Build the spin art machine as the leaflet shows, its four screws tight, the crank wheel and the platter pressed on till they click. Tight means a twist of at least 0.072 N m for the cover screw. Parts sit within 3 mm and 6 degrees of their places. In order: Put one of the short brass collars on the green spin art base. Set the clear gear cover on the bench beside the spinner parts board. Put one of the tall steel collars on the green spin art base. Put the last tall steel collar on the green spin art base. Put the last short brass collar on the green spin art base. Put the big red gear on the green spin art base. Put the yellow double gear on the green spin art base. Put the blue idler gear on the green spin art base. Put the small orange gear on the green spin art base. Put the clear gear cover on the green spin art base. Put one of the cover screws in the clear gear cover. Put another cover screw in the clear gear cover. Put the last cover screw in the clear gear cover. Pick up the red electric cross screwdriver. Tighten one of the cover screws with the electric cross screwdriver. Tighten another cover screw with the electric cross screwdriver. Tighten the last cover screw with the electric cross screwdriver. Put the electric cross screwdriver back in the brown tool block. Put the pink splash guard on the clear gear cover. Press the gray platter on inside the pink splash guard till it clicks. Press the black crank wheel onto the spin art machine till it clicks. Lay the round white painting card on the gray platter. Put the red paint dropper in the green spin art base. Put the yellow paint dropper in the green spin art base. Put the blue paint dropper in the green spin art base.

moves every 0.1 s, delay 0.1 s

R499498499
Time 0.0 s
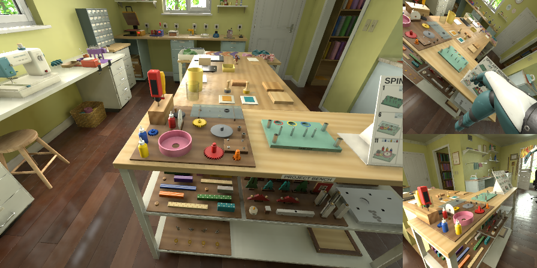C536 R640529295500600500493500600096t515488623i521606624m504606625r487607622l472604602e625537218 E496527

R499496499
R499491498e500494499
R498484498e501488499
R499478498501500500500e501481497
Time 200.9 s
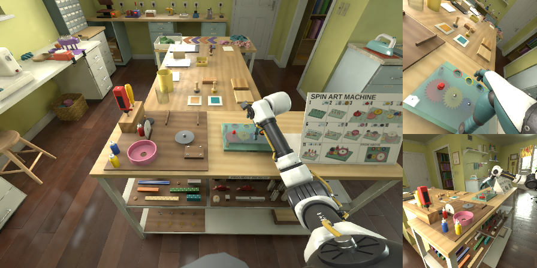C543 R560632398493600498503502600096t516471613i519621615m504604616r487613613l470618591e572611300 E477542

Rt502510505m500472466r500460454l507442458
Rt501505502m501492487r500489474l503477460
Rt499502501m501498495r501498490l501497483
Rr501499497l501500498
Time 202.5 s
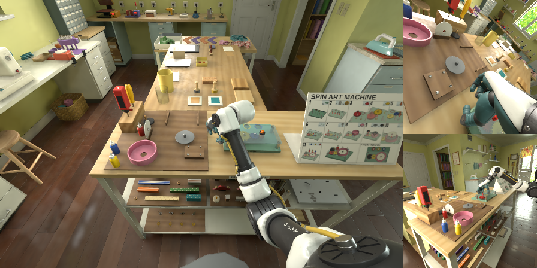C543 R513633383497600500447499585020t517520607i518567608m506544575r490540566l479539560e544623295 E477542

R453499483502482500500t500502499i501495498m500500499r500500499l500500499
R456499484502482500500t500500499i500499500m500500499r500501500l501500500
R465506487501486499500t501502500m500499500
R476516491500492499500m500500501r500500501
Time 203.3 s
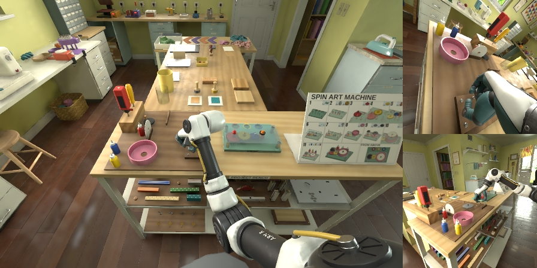C543 R488641374499600501422498563006t518531606i519560606m506543573r490540565l479539559e523624290 E477542

R499500499l501500500
hold
hold
hold
R500505498
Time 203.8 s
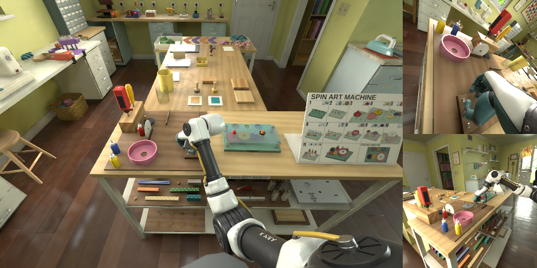C543 R487644374499600501422498563009t518530607i518564608m506544574r490540566l479539560e523625289 E477542

R500511497
R500512497
R499508498
R499504499
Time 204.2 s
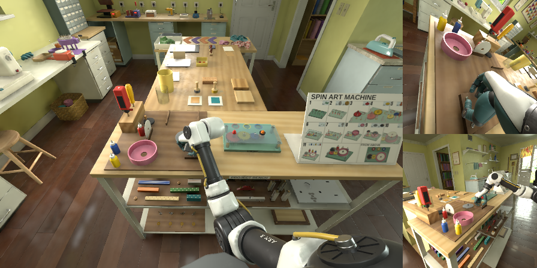C543 R488647374499600501422498563009t518530607i518564608m506544574r490540566l479539560e524626287 E477542

hold
R500498499
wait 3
R500500499
R500501499
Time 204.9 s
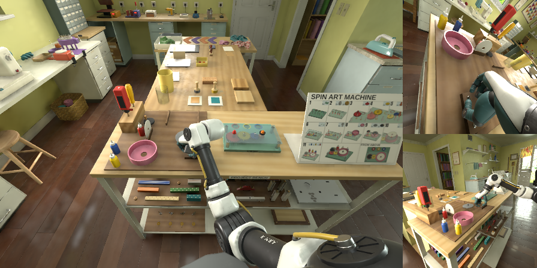C543 R488649374499600501422498563009t518530607i518564608m506544574r490540566l479539560e524626287 E477542

hold
hold
hold
Rt500505500i500495500
hold
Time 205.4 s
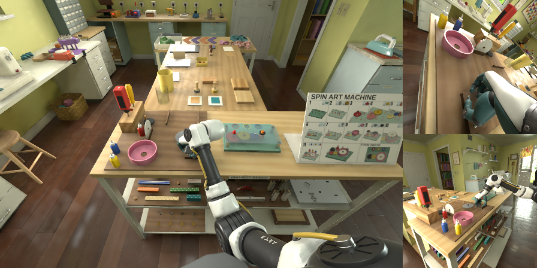C543 R488650374499600501422498563009t518530607i518564608m506544574r490540566l479539560e524626287 E477542

Ri501495500
Rt500502500i501495500
Ri501495500
Rt500502500i500495500
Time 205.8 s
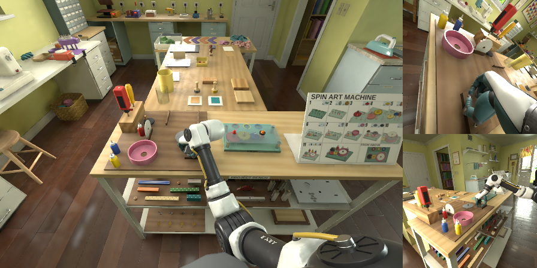C543 R488650374499600501422498563001t518535607i519557608m506543574r490540566l479539560e524626287 E477542

Rt500503500
Rt500499499i500499499m500500499r500500499
R500499499m500500498r500500498l500500499
Rl500500498
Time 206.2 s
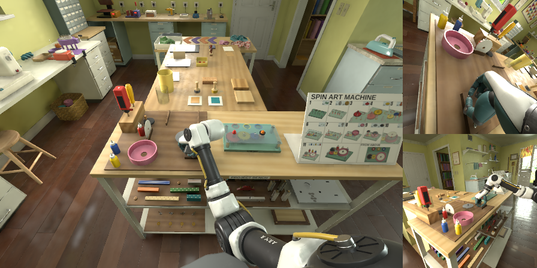C543 R488649374499600501422498563000t518535607i519555608m506543574r490540566l479539560e524626287 E477542

Rt500501499i500498499m500500498
Ri500499500r500501499
hold
R499498499t500501500i500499500
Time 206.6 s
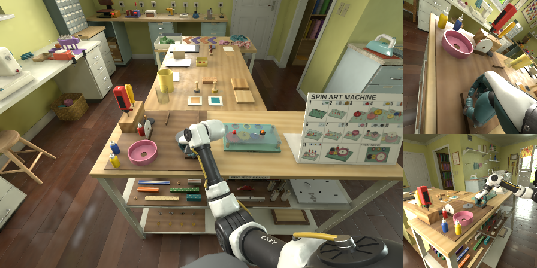C543 R488650374499600501422498563000t518535606i519555608m506544572r491540564l479539558e525626287 E477542

R499496499
R499494499
R499493499
R499493499t500501500i500499500
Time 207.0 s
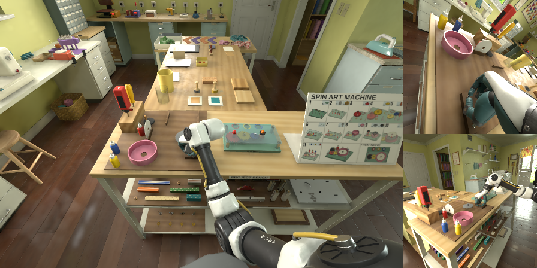C543 R488648374499600501422498563000t518535606i519554608m506543571r491541564l479539558e524626287 E477542

hold
hold
Ri500498499
R500498499
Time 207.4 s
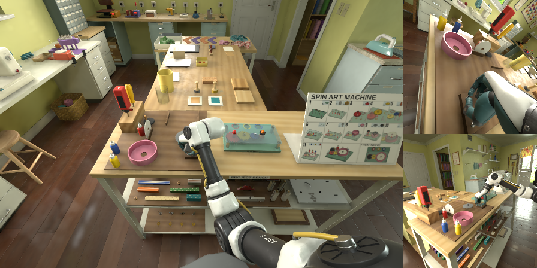C543 R488647374499600501422498563000t518535606i519554608m506543571r491541564l479539558e524626287 E477542

Rt500502499
hold
R501496499
R509486502500501500500
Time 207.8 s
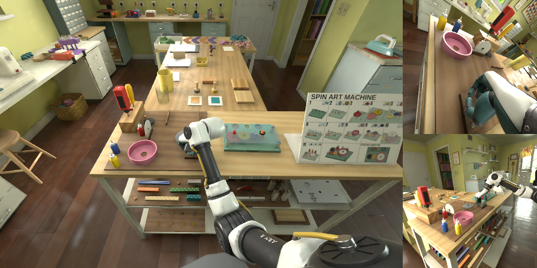C543 R488647374499600501422498563000t518535606i519554608m506543571r491541564l479539558e524626288 E477542

R520476505500502500500
R534476510500503500500
R544481512500504500500
R548484514500505500500
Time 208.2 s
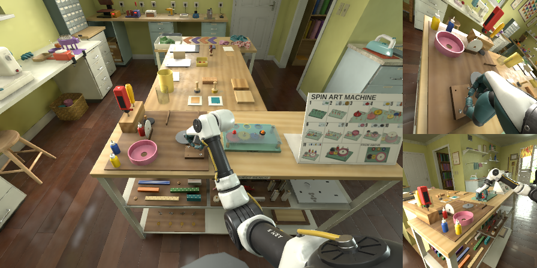C543 R498640377499600501424498565000t518535606i519554608m506543571r491541564l479539558e531625292 E477542

R549485514500505500500
R548485514500505500500
R546485513500504500500
R544487513500504500500
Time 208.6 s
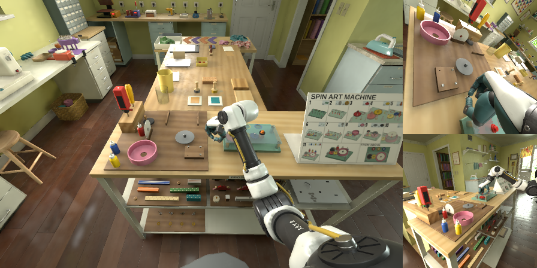C543 R518634383499600501429498571000t518535606i519554608m506543571r491541564l479539558e551621297 E477542

R540491512500504500500
R526502507
R509512502501501500500
R500511499
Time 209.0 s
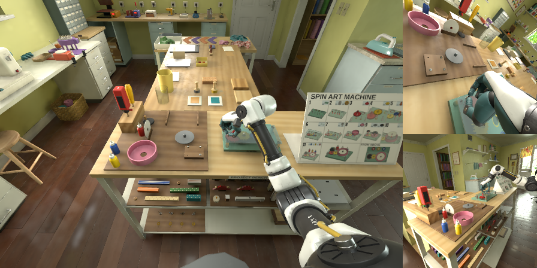C543 R532633387499600501432498573000t518535606i519554608m506543571r491541564l479539558e565615299 E477542

hold
hold
hold
hold
hold
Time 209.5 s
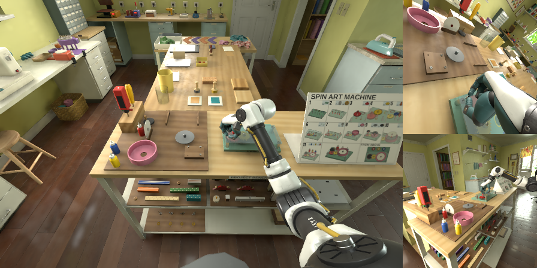C543 R532635388499600502432498574000t518535606i519554608m506543571r491541564l479539558e566616298 E477542

R500500499
R500503498
R500504498
R500504498
hold
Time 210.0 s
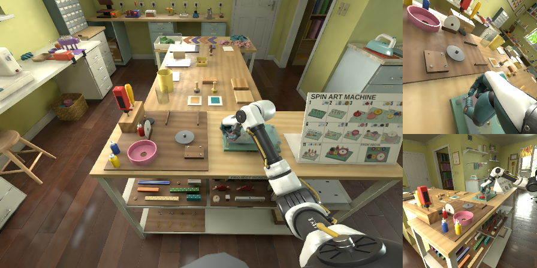C543 R532637387499600502432498574000t518535606i519554608m506543571r491541564l479539558e566616297 E477542

hold
hold
R499498499
hold
hold
hold
R499498499
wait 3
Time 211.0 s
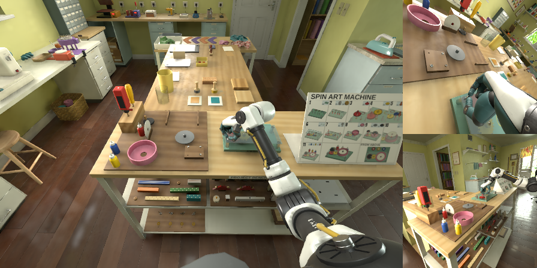C543 R532638387499600502432498574000t518535606i519554608m506543571r491541564l479539558e566617297 E477542

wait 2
R499500499
R500502499
R500503499
R500503499
hold
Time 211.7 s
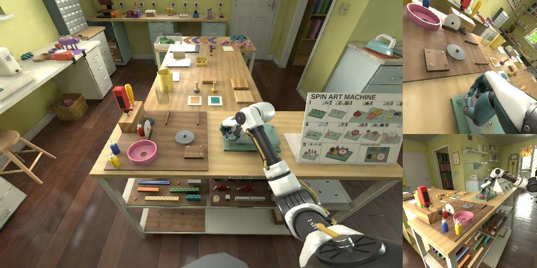C543 R533639388499600502432498574000t518535606i519554608m506543571r491541564l479539558e566617297 E477542

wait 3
Rt500501500
Ri500499500
Rt500499500i500501500
Rt500497500i500504500
Rt500494500i499506500
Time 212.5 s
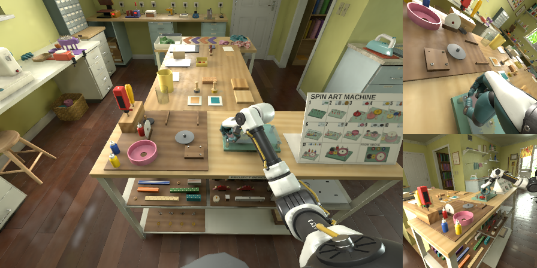C543 R533640388499600502432498574000t517534606i519553608m506543571r491541564l479539558e566617297 E477542

R499499499t500492500i499510500m500500501r500500501l500500501
Rt500497500m500500502r500500502
Rt500501500m500500502l500500501
Rt500503500m500500502l500500501
